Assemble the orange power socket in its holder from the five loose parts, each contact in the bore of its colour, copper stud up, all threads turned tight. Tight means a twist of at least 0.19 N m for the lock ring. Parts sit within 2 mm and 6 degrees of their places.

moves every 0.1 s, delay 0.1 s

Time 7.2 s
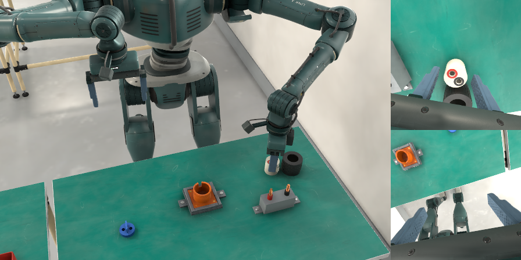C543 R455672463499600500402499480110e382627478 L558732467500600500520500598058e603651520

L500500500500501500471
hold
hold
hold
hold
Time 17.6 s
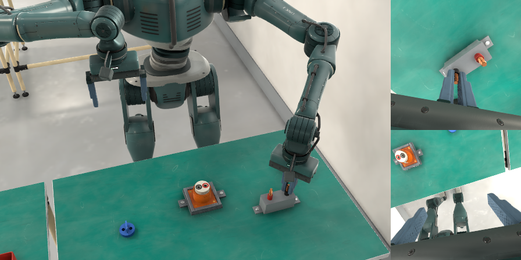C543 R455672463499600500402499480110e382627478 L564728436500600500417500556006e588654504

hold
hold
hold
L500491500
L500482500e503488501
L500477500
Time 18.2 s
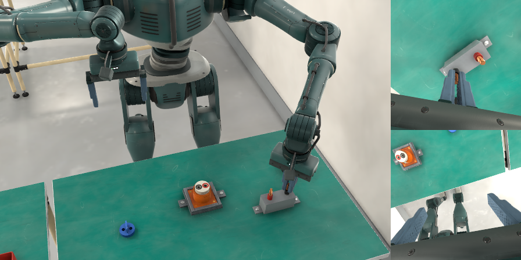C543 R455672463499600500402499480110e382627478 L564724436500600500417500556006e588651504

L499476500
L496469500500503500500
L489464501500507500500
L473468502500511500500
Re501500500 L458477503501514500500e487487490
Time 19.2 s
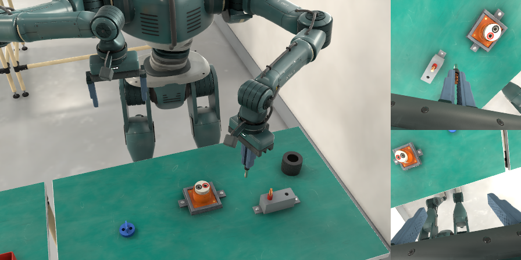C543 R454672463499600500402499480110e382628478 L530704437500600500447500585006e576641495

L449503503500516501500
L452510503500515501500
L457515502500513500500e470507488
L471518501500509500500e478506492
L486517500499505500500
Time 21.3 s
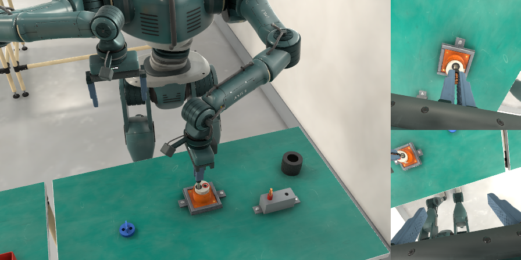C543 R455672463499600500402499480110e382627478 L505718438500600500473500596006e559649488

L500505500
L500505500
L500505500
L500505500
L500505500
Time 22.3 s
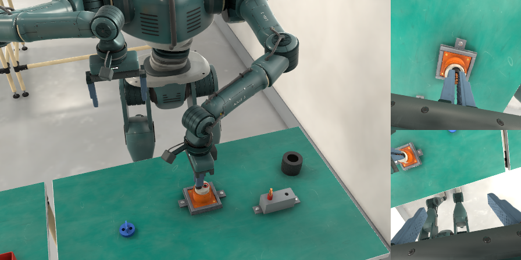C543 R455672463499600500402499480110e382627478 L505723438500600500473500596006e558652488

hold
L500501500500500500518
hold
hold
hold
L500500500
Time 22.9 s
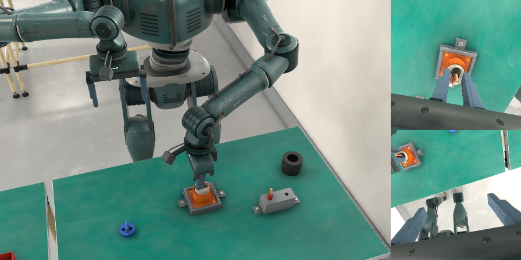C543 R455672463499600500402499480110e382627478 L505724438500600500473500596024e558653488

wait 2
R500508493500501500460 L500489500
R500517486500503500460 L503478500
R501526477500505500460 L516474497
R501533470500507500460 L531477496e523485507
R501538466500508500466e503511495 L543487494e527489510
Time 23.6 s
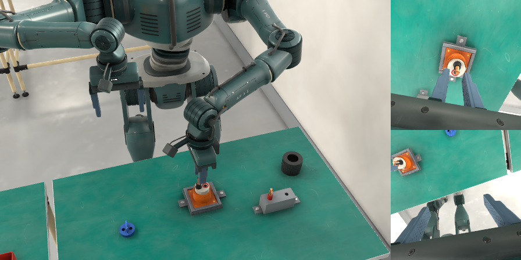C543 R455678458500600501401500484092e383631477 L508716438500600500473501596024e561649488

R501539465499509500500e509514492 L550497493501500500503e527497513
R501539465499510500500 L554503492e526501512
R501540465499510500500e505512495 L554507492e525503513
R501539464499510500500e515516491 L552509492e521503513
R501538465499510500500 L547512493
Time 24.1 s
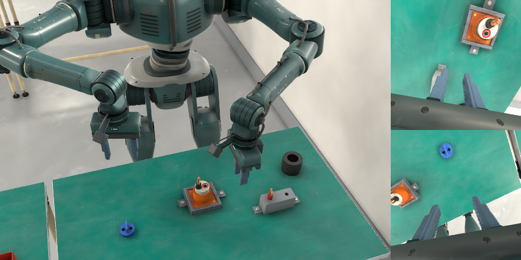C543 R455700439500600501400500502058e389639472 L535714434500600500473500596027e576647495

R501540466500510500500 L534515495500500500500
R501539466499510500500 L520514497
R501540469499509500500 L509508498
R500539473499507500500
R500531481499505500500 L500500500
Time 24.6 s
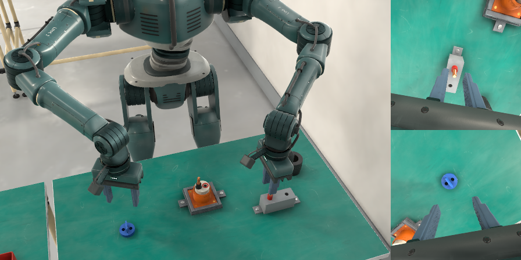C543 R456721420500600501402499520058e400650467 L551721432500600500473500596027e581650498

R500522489499503500500
R501511495
hold
R500500500
hold
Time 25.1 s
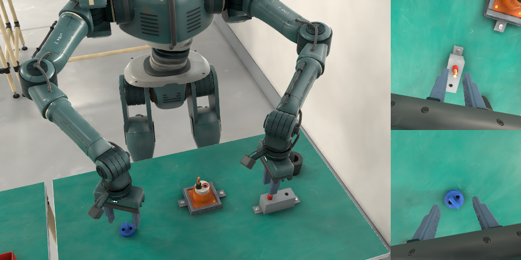C543 R456732414499600500403499525058e406656466 L551721432500600500473500596027e581650498

L500501500
L502507501
L504513501
L504516501
L502515501
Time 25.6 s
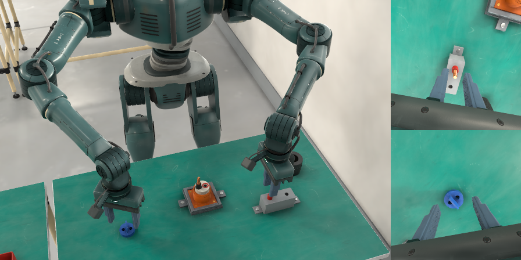C543 R456732414500600500403500525058e406656466 L552724432500600500473500596027e581653498

L500509500
hold
hold
L500500500500500500473
hold
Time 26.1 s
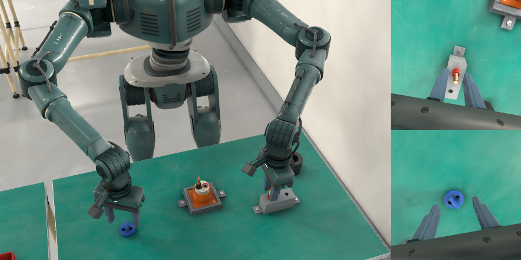C543 R456732414500600500403500525058e406656466 L552728432500600500473500596027e580654498

hold
hold
hold
hold
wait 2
R502504499 L500492500
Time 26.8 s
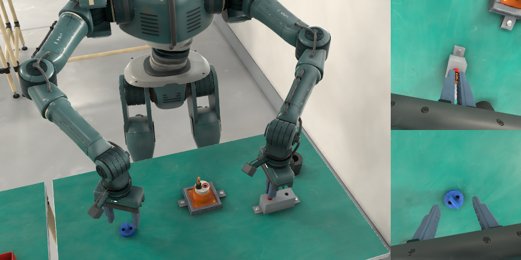C543 R456732414500600500403500525058e406656466 L552728432500600500473500596006e580654498

R504509499 L500484500
R503514500 L500479500
R501516500 L500477501
R500514500 L499471501e504484502
R499511500500500500471 L496464501e503479501
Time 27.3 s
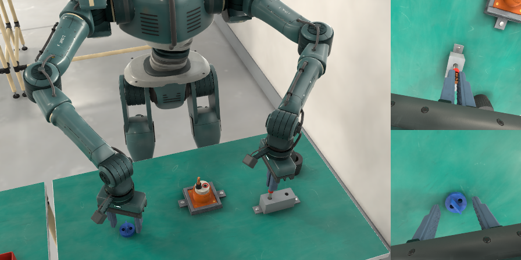C543 R457738414500600500403500525058e408660466 L552718432500600500473500596006e582648499

L485461503
R500501500 L474463505
L463473506
L456484507
L453493508e482495490
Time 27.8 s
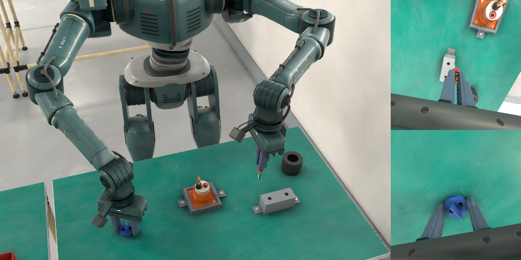C543 R457740414500600500403500525039e409660466 L541700434500600500473500596006e580640497

L452499509e478495488
L452504509
L454508508
L465519506
L478529503
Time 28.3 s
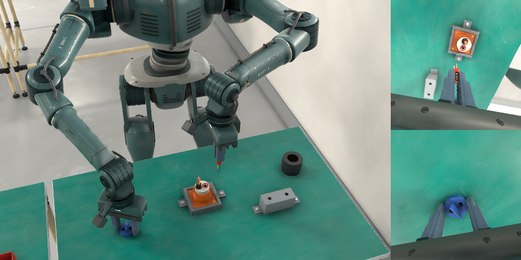C543 R457740414500600500403500525039e409661466 L515700439500600500473500596006e568640491

L490529501
L497522500
L501511500
hold
L500500500
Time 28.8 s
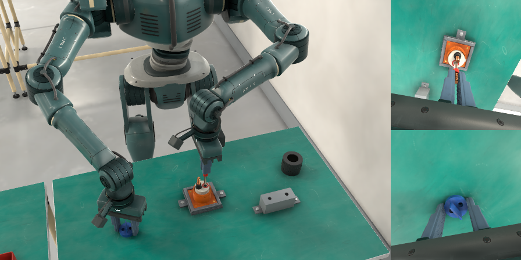C543 R457740414500600500403500525039e409660466 L509712440500600500473500596006e564646489

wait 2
L500501499
L500503499
L500505500
L500505500
L500505500
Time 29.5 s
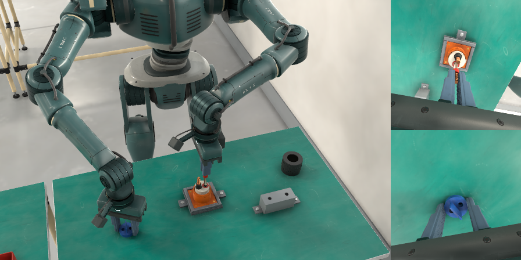C543 R457740414500600500403500525039e409661466 L509714440500600500473500596006e563647489

L500505500e498499499
L500505500
L500505500
L500506500
L500505500
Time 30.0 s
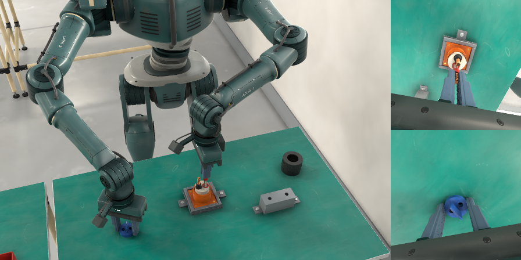C543 R457740414500600500403500525039e409660466 L509717440500600500473500596006e563648489

L500505500
L500505500
L500505500
L500505500
L500505500
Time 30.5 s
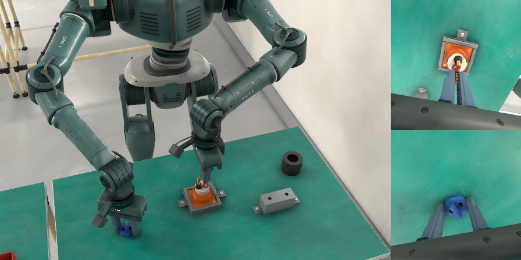C543 R457740414500600500403500525039e409660466 L509719440500600500473500596006e563649489

L499505500
L499505500
L500505499
L500505499
L500505500
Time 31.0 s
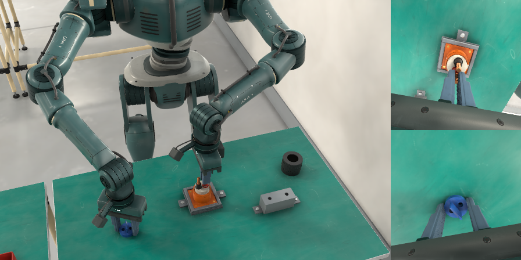C543 R457740414500600500403500525039e409660466 L509723440500600500473500596006e562651489

hold
hold
hold
L500500500
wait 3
L500500500500500500518
hold
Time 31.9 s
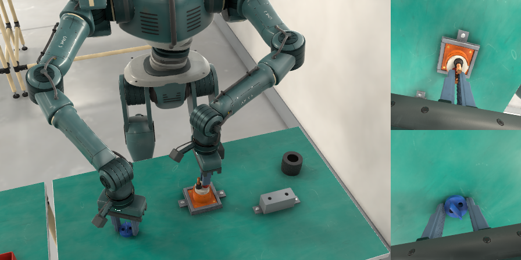C543 R457740414500600500403500525039e409660466 L509723440500600500473500596006e562652489

hold
hold
hold
hold
R501490500 L500491500
R501478500 L502481501500498500500
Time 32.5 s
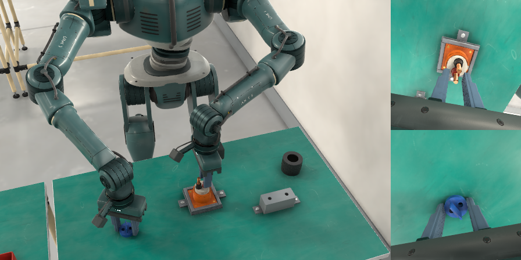C543 R457738414500600500403500525039e409659466 L509722440500600500473500596024e562651489

R503464501 L515476507500490500500
R507455504500499499500 L529477512500480500500
R515452507500498500500 L539487516500472500500
R522456511501498500500 L544498518500468500540e539493521
R532465516501498500500 L544503518501466500540
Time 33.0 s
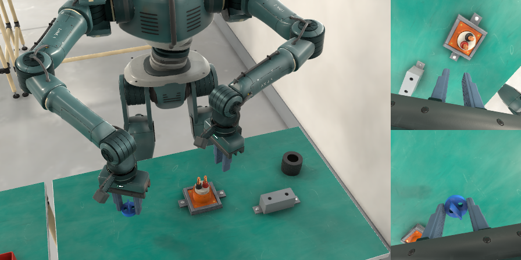C543 R463715417500600499403500523039e406648465 L525713447500600499437500578028e579645497

R540476520500498500500 L541504517501465500540
R545487522500498500500 L540505517501466500539
R547495523501498500500 L540505517500466500500
R547500524501498500500 L539505516500466500500
R547502524500498499500 L539505516501465500500e522499525
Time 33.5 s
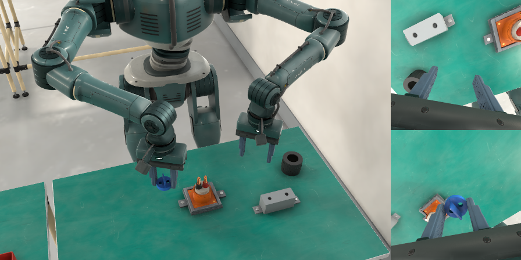C543 R488709429499600500402499519039e421646463 L548715456499600499402500522073e596646511

R545504523 L540506516501465500500
R541507521500499500500 L541509517500466499500
R531511515 L541516517500467499500
R518512509 L537521515500471500500
R507508504500499499500 L525523510500478500500
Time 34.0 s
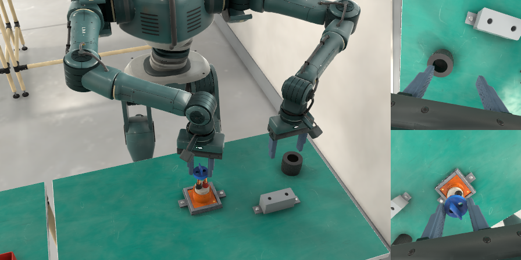C543 R506712439499600500402499517039e435648463 L568721464500600500407500464076e605647524

L512521505500487500500
L504512502500495500500
R500500500
L500500499500500500500
hold
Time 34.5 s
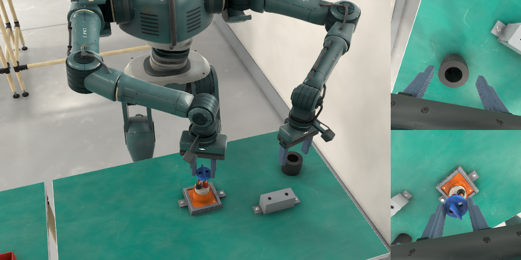C543 R507714439500600500401500516039e436649463 L573728467500600500414500449076e607651529

hold
hold
R499501500
R498501501
R498502501
R498502501
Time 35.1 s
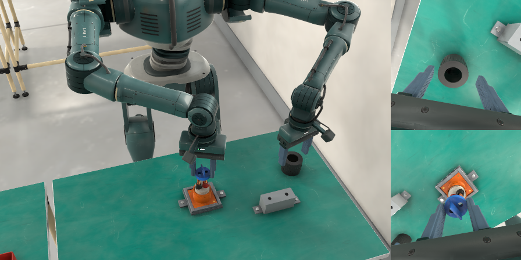C543 R506714439500600500401500517039e436649463 L573728467500600500414500449076e607651529

R499503501
R500505500
R500506500
R500505500
R500505500
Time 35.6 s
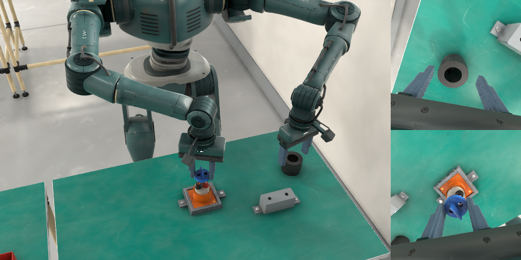C543 R506717440500600500401500517039e436650463 L573728467500600500414500449076e607651529

R500505500
R500505500
R500505500
R500505500
R500505500
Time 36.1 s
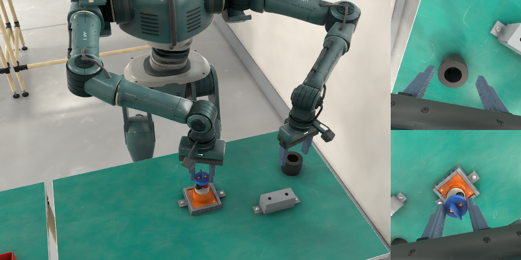C543 R506719440500600500401500516039e436651463 L573728467500600500414500449076e607651529

R500505500
R500505500
R500505500
R500505500
hold
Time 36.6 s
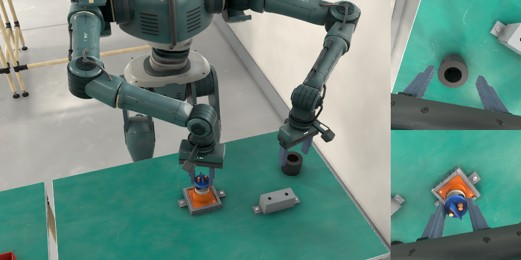C543 R506722440500600500401500517039e436653464 L573728467500600500414500449076e607651529

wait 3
R500501501500499500500
R500501501500499500513
R500501500500500500500
hold
R500499500
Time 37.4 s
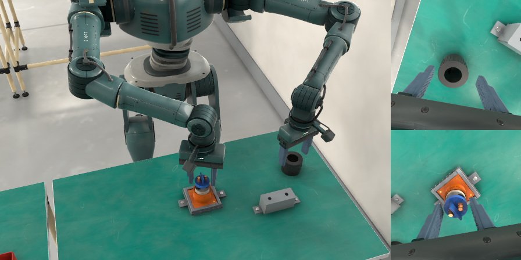C543 R506722440500600500401500516052e436653464 L573728467500600500414500449076e607651529

hold
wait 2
L501504503
L501508506
L501514504e500502501
L501517501e498503497
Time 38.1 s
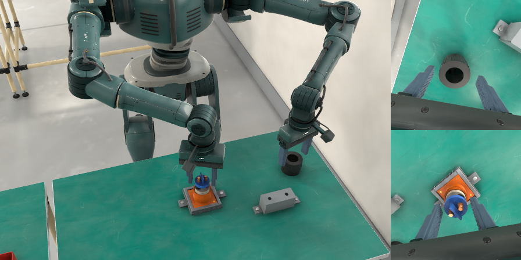C543 R506722440500600500401500516052e436653464 L573730468500600500414500449076e608651529

L500515500
L499511500
L500506500
hold
hold
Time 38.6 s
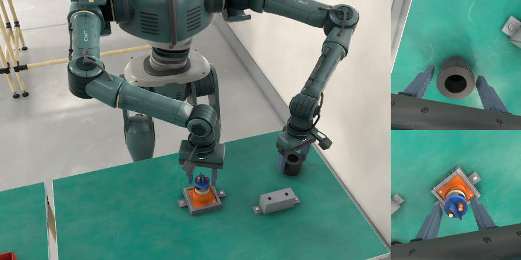C543 R506722440500600500401500516052e436653464 L573737468500600500414500449076e607653528

L500500500500500500469
hold
hold
hold
hold
hold
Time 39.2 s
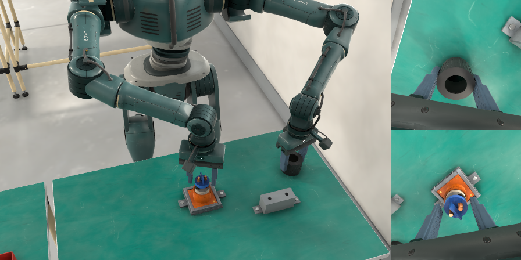C543 R506722440500600500401500516052e436653464 L573737468500600500414500449056e607653528

hold
hold
R500490500 L500488500500499500500
R500478500 L499475500500498500500
R497466500 L496462499500497500500
R491459500 L492453497500495500500
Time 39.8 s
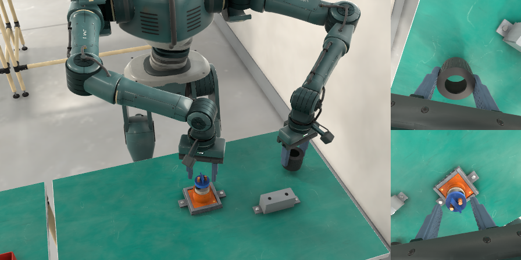C543 R506716440500600500401500516052e436650463 L573729468500600500415500447056e608651529

R477461498 L483450493501493500500e498481493
R463470498 L474456490501493500500e492482482
R454481497 L463466484500492499500e485487473
R450491497 L455479481500492500500e479491466
R448498497e454495507 L451489479500492500500
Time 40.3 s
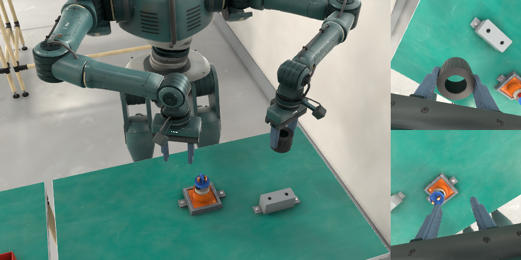C543 R488699439500600499401500516052e420641463 L559707462500600500423500436056e604643523

R449499496 L451496479500491500500
R449500497 L450499478500491500500
R447501497 L449501478500492501500
R447501497 L449501478499492501500
R449501497 L450501479499493500500e457500470
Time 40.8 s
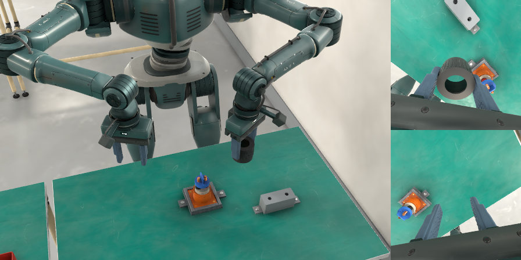C543 R459699437500600500401501516052e394640469 L531705450500600501435500424056e587642502

R451504497 L451503479500493500500e456501474
R454507497 L454506480499494500500e458505479
R467511498500500501500 L466511486499496500500e467506486
R481512499 L481512492
R492507500 L493508496500499501500
